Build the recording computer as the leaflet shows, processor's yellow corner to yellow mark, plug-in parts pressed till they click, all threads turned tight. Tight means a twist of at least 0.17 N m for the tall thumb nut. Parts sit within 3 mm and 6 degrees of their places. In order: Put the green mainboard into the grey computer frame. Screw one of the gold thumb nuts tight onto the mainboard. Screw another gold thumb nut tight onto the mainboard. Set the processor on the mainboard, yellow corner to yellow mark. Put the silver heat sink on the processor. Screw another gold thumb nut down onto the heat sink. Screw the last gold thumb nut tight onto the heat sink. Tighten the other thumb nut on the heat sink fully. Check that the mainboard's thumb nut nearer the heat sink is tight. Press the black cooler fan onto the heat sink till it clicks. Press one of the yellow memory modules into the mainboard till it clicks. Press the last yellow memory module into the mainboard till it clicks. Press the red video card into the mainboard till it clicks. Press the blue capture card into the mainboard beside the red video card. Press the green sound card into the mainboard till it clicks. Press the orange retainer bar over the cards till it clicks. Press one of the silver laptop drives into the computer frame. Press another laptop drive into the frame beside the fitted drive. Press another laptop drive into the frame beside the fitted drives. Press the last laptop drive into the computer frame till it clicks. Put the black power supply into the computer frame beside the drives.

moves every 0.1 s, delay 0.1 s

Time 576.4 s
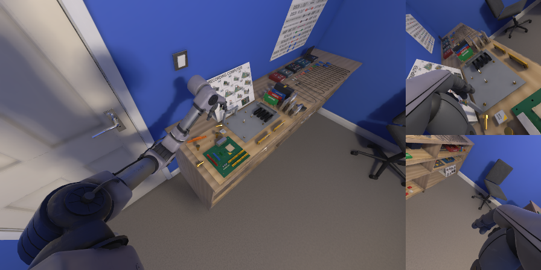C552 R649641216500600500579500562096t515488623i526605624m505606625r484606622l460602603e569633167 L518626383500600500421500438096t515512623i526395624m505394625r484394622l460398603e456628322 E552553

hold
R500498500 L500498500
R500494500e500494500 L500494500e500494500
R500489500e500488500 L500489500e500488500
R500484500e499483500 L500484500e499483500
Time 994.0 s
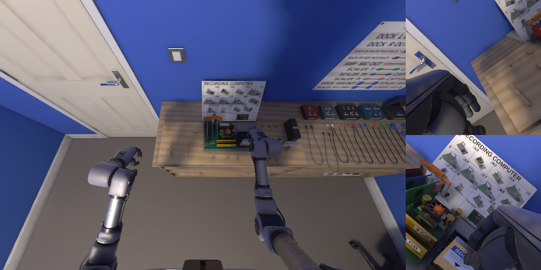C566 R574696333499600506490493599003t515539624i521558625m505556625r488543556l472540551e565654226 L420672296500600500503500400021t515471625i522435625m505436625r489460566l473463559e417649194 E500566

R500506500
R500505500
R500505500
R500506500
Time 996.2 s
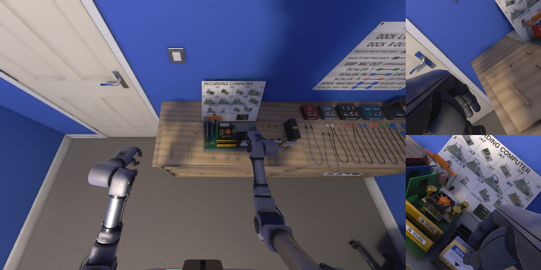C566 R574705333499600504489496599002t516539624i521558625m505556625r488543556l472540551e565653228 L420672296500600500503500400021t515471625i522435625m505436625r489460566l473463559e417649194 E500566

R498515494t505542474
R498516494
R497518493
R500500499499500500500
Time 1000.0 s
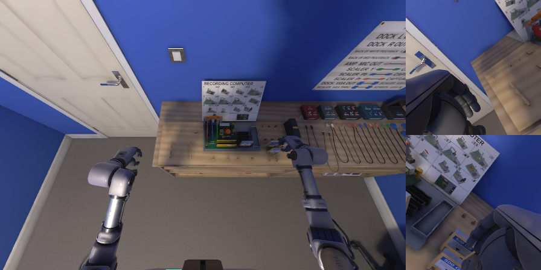C566 R622697322499600504499496600020t515529624i522564626m505565625r489540566l473538559e605641217 L420672296500600500503500400021t515471625i522435625m505436625r489460566l473463559e417649194 E500566

hold
hold
hold
R500507500
R500515500
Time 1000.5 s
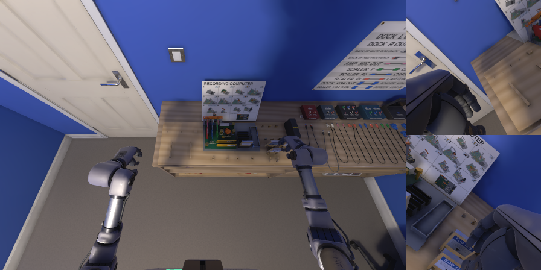C566 R622697322500600504499496600020t515529624i522564626m505565625r489540566l473538559e605642217 L420672296500600500503500400021t515471625i522435625m505436625r489460566l473463559e417649194 E500566

R499519500499501499500
R499518500
R500516500
R500513500
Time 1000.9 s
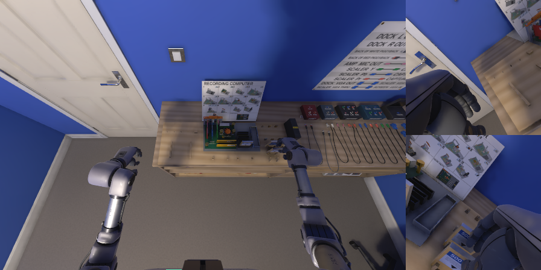C566 R622704322501600503500497600020t515529624i522564626m505565625r489540566l473538559e601644219 L420672296500600500503500400021t515471625i522435625m505436625r489460566l473463559e417649194 E500566

R500507500
hold
hold
Rt500502500i500498500m500498500
Rt500505500i499494500m500495500
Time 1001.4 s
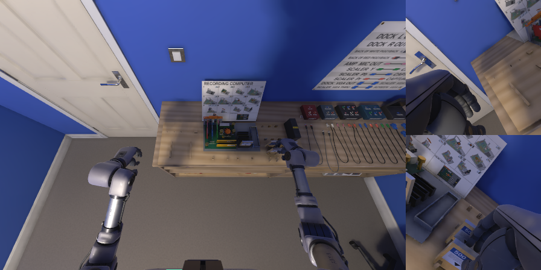C566 R622707322501600503500497600020t515529624i522564626m505565625r489540566l473538559e600644220 L420672296500600500503500400021t515471625i522435625m505436625r489460566l473463559e417649194 E500566

Rm500495500
Rt500505500i499494500m500495500
Rt500504500i499494500m500495500
Rt500504500i499494500m500495500
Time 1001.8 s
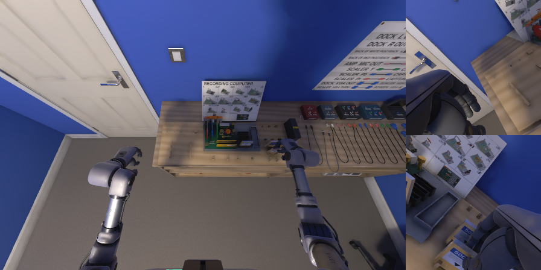C566 R622707322501600503500497600009t515534624i521558626m505559625r489540566l473538559e600644220 L420672296500600500503500400021t515471625i522435625m505436625r489460566l473463559e417649194 E500566

Rt500499500i500499499m500495500
Rt501509497i499494498m500496498
Rt503527489i499486494m500490494r500500497l500500498
Rt506540478i498479490m500483489
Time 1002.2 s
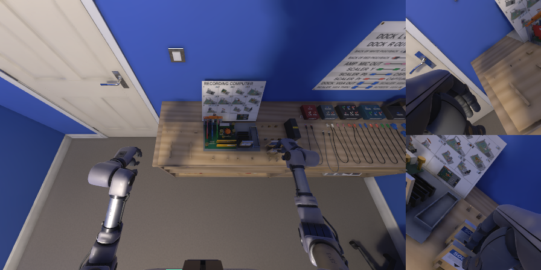C566 R622707322501600503500497600006t515534625i521555626m505555626r489540566l473538559e600644220 L420672296500600500503500400021t515471625i522435625m505436625r489460566l473463559e417649194 E500566

Rt507543475i498477488m500481488r500500497l500500497
Rt507542476i498476488r500500497
Rt507541476l500500498
Rr500500497l500500498
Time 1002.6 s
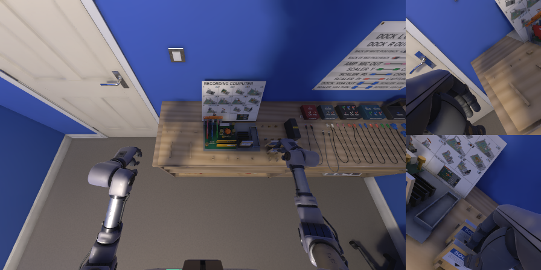C566 R622707322501600503500497600003t514537624i521555626m505555625r489540562l473538556e600644220 L420672296500600500503500400021t515471625i522435625m505436625r489460566l473463559e417649194 E500566

Rr500500497l500500498
R500498500
R501491500r500501497l500501498
R501481500
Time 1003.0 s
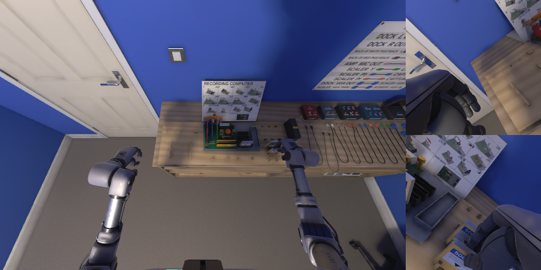C566 R622707322501600503500497600003t514537624i521555626m505555625r489540559l473538554e600644220 L420672296500600500503500400021t515471625i522435625m505436625r489460566l473463559e417649194 E500566

R500468500
R498458501r500501499l500501498
R493455503
R486459506
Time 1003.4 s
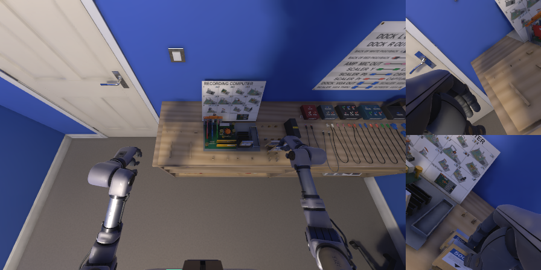C566 R621695322501600503500497600003t514537624i521555626m505555625r488541556l473539552e605642217 L420672296500600500503500400021t515471625i522435625m505436625r489460566l473463559e417649194 E500566

R477465510
R470471513
R461478516500500501500
R455483518
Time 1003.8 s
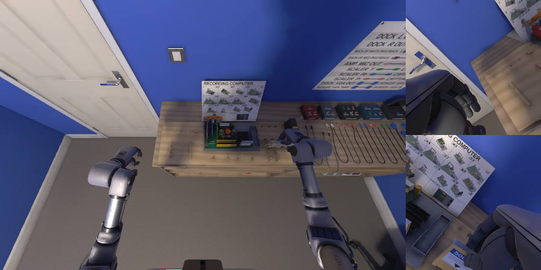C566 R614681325501600503500497600003t514537624i521555626m505555625r488542556l472539551e604642219 L420672296500600500503500400021t515471625i522435625m505436625r489460566l473463559e417649194 E500566

R453485519
R454486520
R455488519
R458493517
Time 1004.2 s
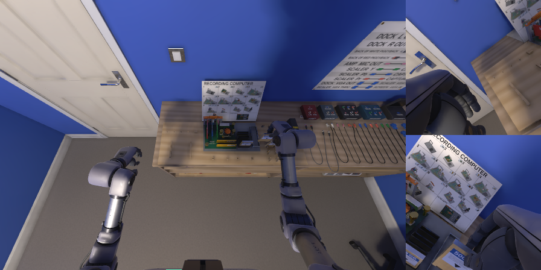C566 R596674332500600503500497600003t514537624i521555626m505555625r488542556l472539551e585649230 L420672296500600500503500400021t515471625i522435625m505436625r489460566l473463559e417649194 E500566

R464502514
R470512512
R479523509
R486532506
